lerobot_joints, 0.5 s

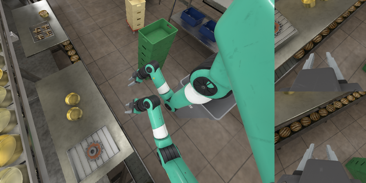R joints 48 -5 130 -155 99 141, 281 -363 1048, 56 0 -83, 0 -100 0, 37. L joints -69 26 86 148 97 -120, 281 -167 1048, 56 0 -83, 0 -100 0, 37. Torso joints 452. Base. Camera 204 -56 1663, 3 -36 -93, -100 -7 0
{"right_j1.pos": 48.3, "right_j2.pos": -5.3, "right_j3.pos": 130.0, "right_j4.pos": -155.1, "right_j5.pos": 99.5, "right_j6.pos": 141.5, "right_grip.pos": 46, "left_j1.pos": -68.5, "left_j2.pos": 26.0, "left_j3.pos": 86.4, "left_j4.pos": 148.3, "left_j5.pos": 97.2, "left_j6.pos": -119.8, "left_grip.pos": 46, "t1.pos": 451.8, "forward.pos": 0.0, "left.pos": 0.0, "turn_left.pos": 0.0}

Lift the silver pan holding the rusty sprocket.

{"right_j1.pos": 48.5, "right_j2.pos": -5.5, "right_j3.pos": 130.0, "right_j4.pos": -154.9, "right_j5.pos": 99.4, "right_j6.pos": 141.3, "right_grip.pos": 46, "left_j1.pos": -68.6, "left_j2.pos": 26.0, "left_j3.pos": 86.4, "left_j4.pos": 148.2, "left_j5.pos": 97.3, "left_j6.pos": -119.7, "left_grip.pos": 46, "t1.pos": 451.8, "forward.pos": 45.7, "left.pos": 47.9, "turn_left.pos": 16.3}
